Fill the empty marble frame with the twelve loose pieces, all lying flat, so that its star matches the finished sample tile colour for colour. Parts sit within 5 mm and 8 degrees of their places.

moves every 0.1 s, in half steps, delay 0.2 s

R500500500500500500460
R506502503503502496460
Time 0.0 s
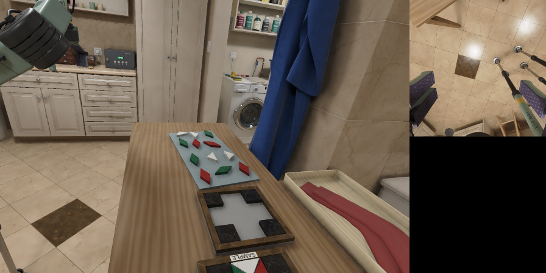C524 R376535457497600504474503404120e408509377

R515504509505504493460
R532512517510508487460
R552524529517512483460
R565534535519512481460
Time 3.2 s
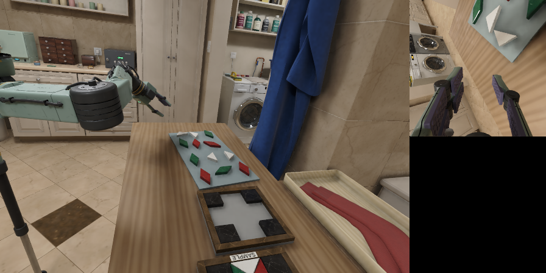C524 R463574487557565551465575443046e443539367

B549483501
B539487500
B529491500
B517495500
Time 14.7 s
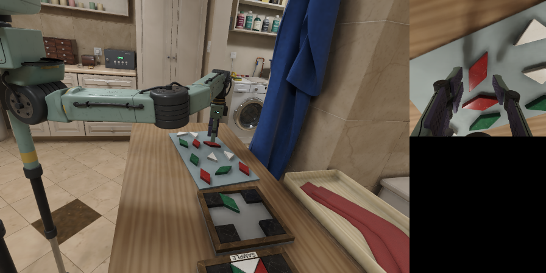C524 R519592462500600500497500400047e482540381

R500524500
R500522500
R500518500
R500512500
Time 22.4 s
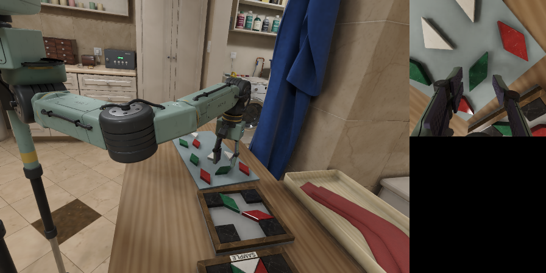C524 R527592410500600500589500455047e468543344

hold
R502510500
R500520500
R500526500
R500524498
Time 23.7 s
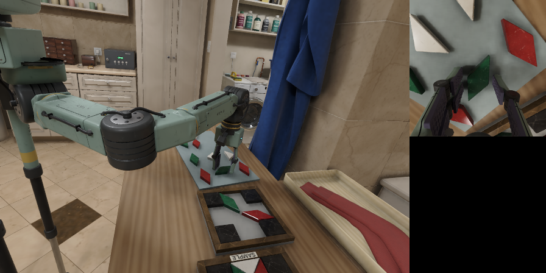C524 R527598411500600500589500455047e468547343

hold
hold
R500498500
R500492500500500500492e498490498
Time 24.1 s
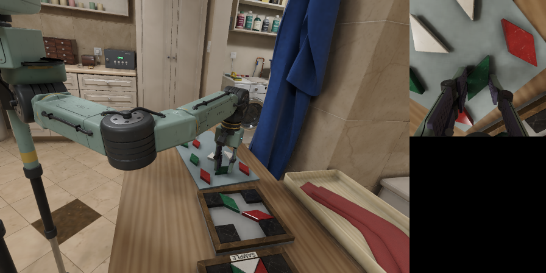C524 R527598411500600500589500455033e468547343

R500484498e498484498
R504472488500502500500
R511466473
R519466448500504500500
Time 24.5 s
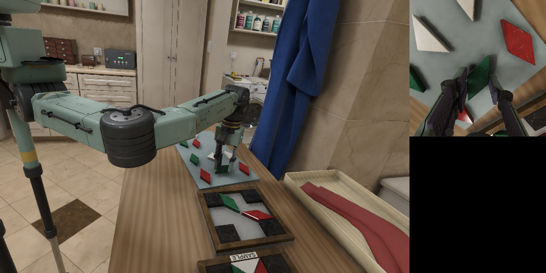C524 R527597411500600500589500455033e468545343

R527474425500504500500
R534482408500504500500e478488472
R537490401500504500500e476492472
R537498397500506500500e480494476
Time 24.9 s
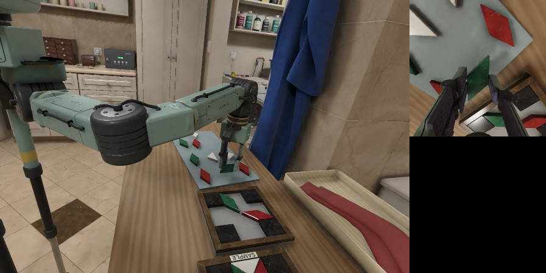C524 R530591403500600500588500453033e465542340

R535506400500506500500
R531512414498504500500
R526516427498504498500
R518518450498504498500
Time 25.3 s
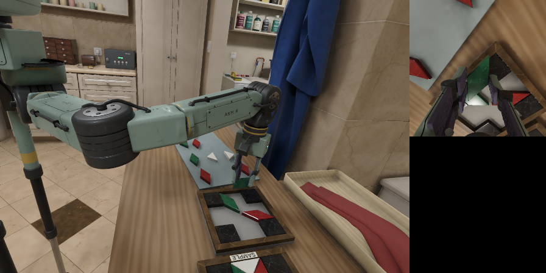C524 R539589378499600501586501450033e461541335

R511516471
R506510487
hold
hold
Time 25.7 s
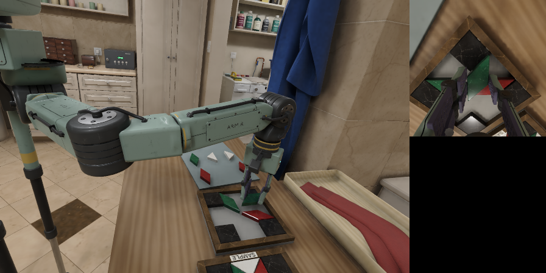C524 R543593367500600500585500448033e460544333

hold
R500504500
R500508502
R498512502e498498498
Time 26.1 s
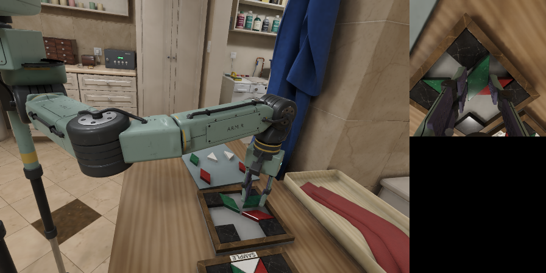C524 R543593366500600500585500448033e460544333

R498512500
R500508498
R502508500
hold
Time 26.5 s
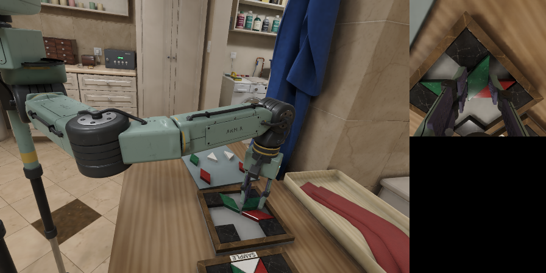C524 R543596366500600500585500448033e460544333

R500502500
hold
hold
R500500500500500500510
R500500500500500500504
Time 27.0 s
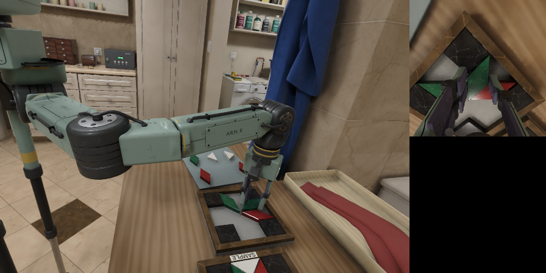C524 R543597366500600500585500448033e460545333

hold
hold
R500496500
R500490500
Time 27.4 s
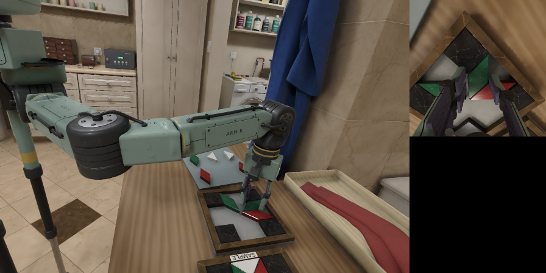C524 R543597366500600500585500448037e460545333

R499480506500498500510
R501472516500494500500
R502470537500490500500
R505474558500484502500
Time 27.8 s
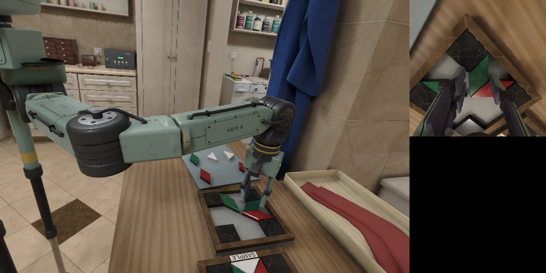C524 R543594367500600500586500449040e460544333

R505480578500480500500e527484535
R506486586500480500500
R505492590500480500500
R507498592500480500500
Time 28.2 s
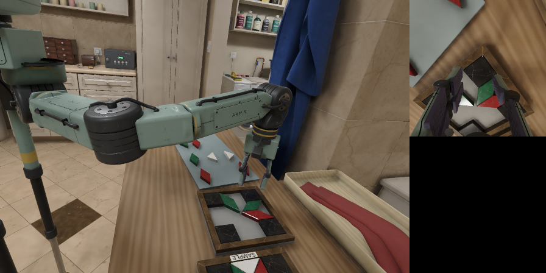C524 R544589381500600500591500459047e464541339

R505504590500482500500e530500550
R505508590500482500500e528500551
R506510584500480500500e524498551
R504512572500480500500
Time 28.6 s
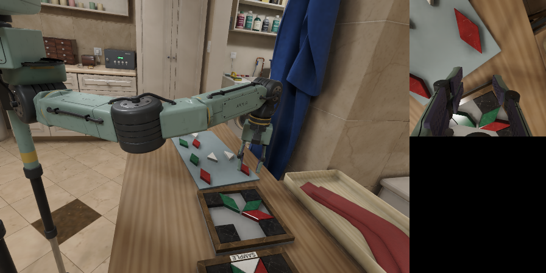C524 R546588401500600500596500473047e471541349

R503512557502484500500
R502512535502490498500
R501512518500492498500
hold
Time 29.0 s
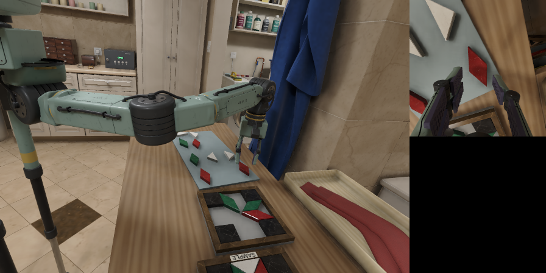C524 R547591415499600500599501486047e476541359

hold
hold
R502510500
R502520500
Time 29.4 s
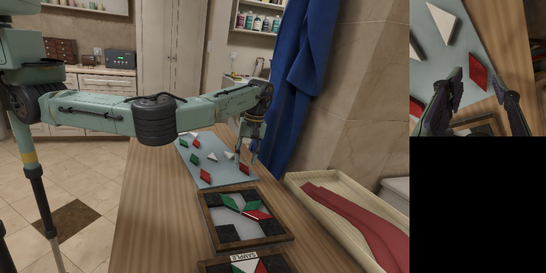C524 R547592416500600500599500489047e477542361

R500524500
R500522500
R500518500
R500512500
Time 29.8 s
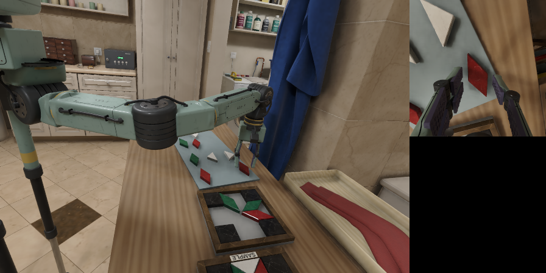C524 R547596416500600500599500489047e477544360

R500506500
hold
R500500500500502500480
hold
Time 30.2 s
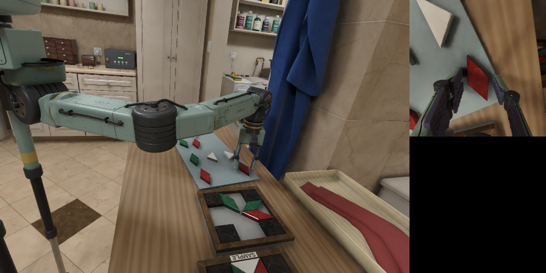C524 R547598417500600500599500489047e477546360

hold
hold
hold
hold
hold
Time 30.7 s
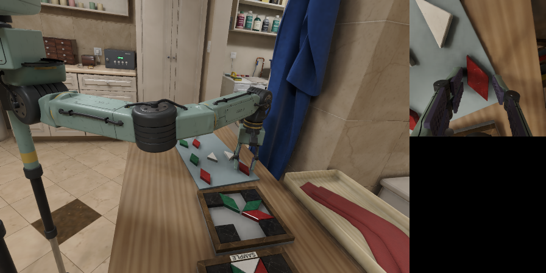C524 R547598417500600500599500488047e477546360

hold
hold
hold
R500498500500500500492
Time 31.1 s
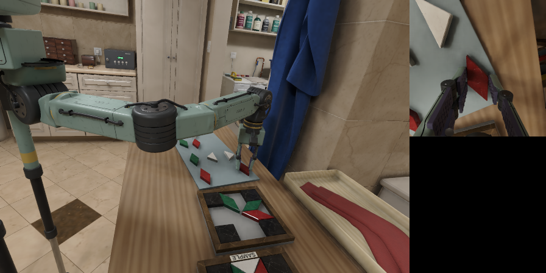C524 R547598417500600500599500488033e477546360

R500492500
R500484498
R498472488500504500500
R492466472500510500500e489476478
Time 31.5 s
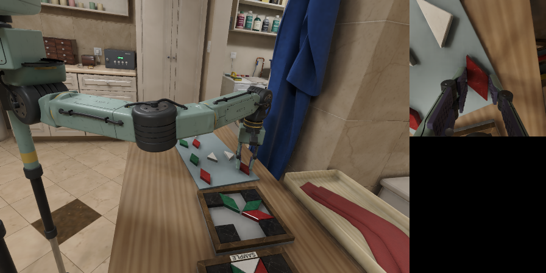C524 R547598416500600500599500488033e477545360

R487468447500516500500
R481472422500520502500
R477482405502524502500
R476492401502524500500e457494428
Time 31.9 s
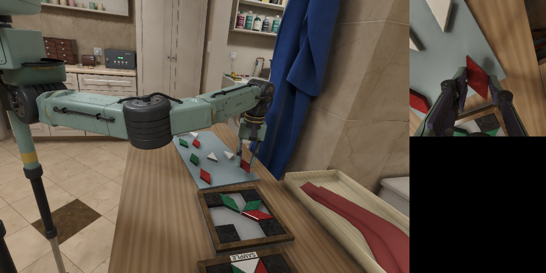C524 R545591408501600500598499479033e474541355

R475500396500524500500
R476506401500522502500
R479512409500522502500
R482514424500522502500
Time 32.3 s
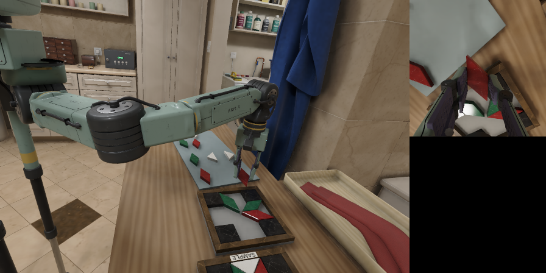C524 R540589389501600500593499464033e465541340

R487516447498518500500
R493516470498512500500e485504483
R496512487e493498493
hold
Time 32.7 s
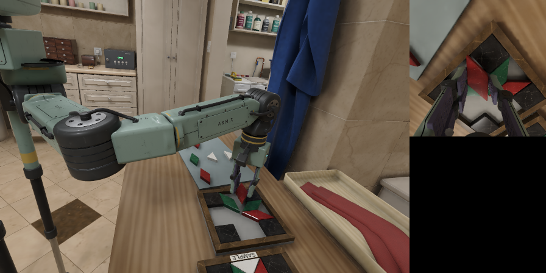C524 R536592372500600500586500449033e457544330

hold
hold
R500504500
R500508500
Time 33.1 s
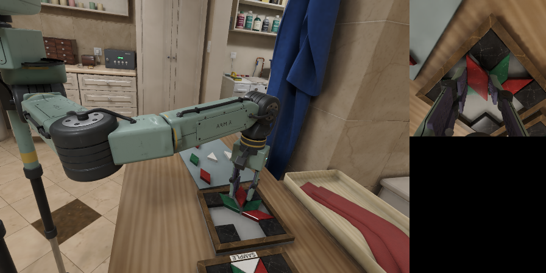C524 R536593371500600500585500448033e456544329

R500512500
R500512498
R502510498
R502508500
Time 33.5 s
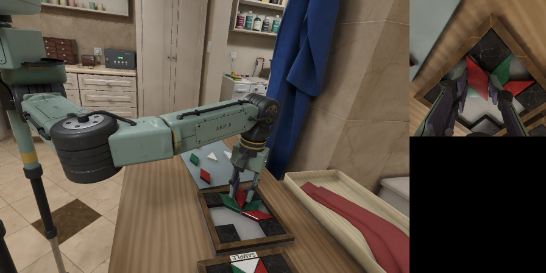C524 R536595371500600500585500448033e456544329

R502504500500502500500
hold
hold
hold
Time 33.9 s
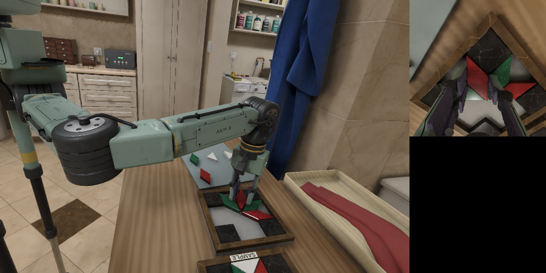C524 R536597371500600500585500447033e456546329

R500500502500500500510
R500500502500500500504
hold
hold
R500496500
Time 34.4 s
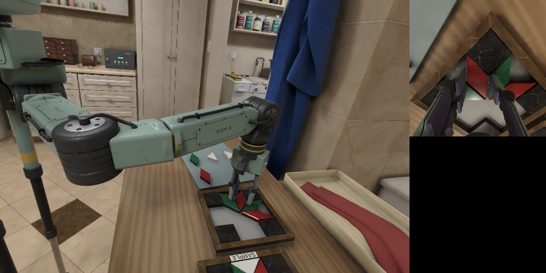C524 R536597371500600500585500447040e456546329

R500490498
R495482503500498500510
R489472514500494500500
R478470533500490500500
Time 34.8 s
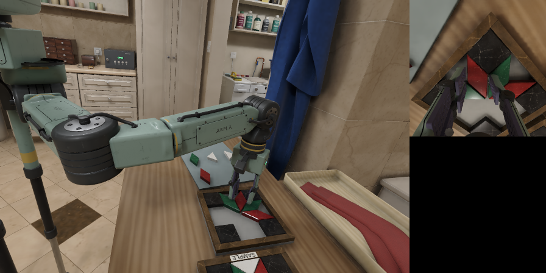C524 R536596371500600500585500447037e456545329

R467474553500488500500e502486502
R456480568500486500500e502488502
R449486577500484502500e503490505
R445490584502484502500e509494510
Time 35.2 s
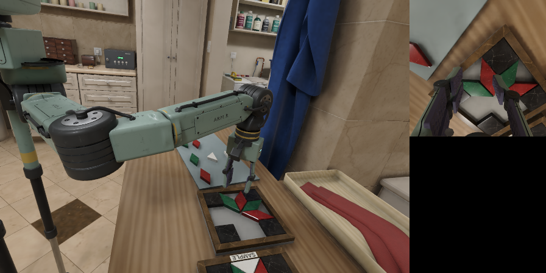C524 R532590378500600500588500453047e456543329

R445494586502484500500e514500514
R445500584500484500500e515500517
R446504582500484502500e519498521
R448506583502484502500e522500526
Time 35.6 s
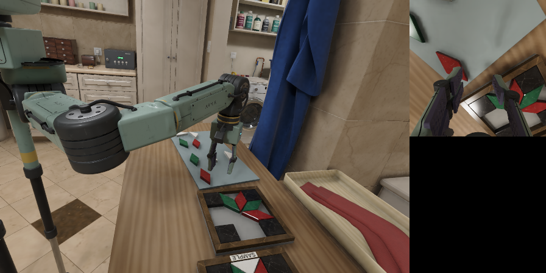C524 R520587395501600500593499464047e458541331

R448506583502484502500
R448508579502484500500
R457512566500484500500
R467514549500486500500
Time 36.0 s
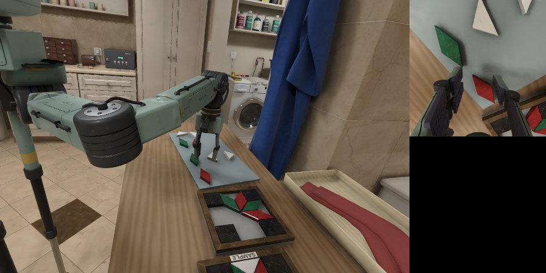C524 R508589414500600500597500475047e463541337

R478514535502490502500e513504518
R489510518502494502500
R497506506
hold
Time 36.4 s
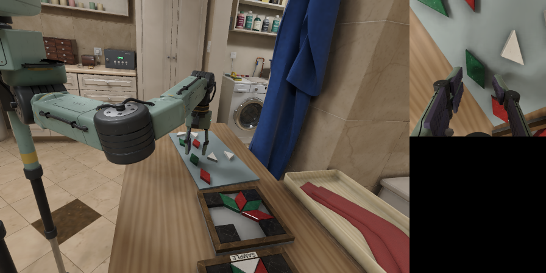C524 R501591425500600500599500485047e467542342

hold
hold
R500508500
R500520500500498500500
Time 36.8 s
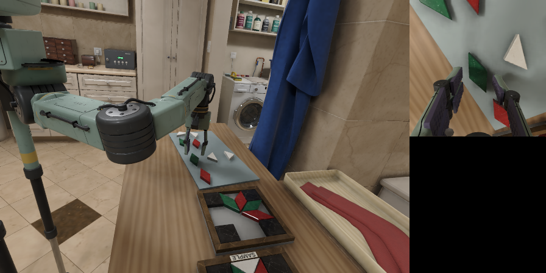C524 R500592426500600500599500486047e467543343

R500526500
R500524500
R500518500
R500510498
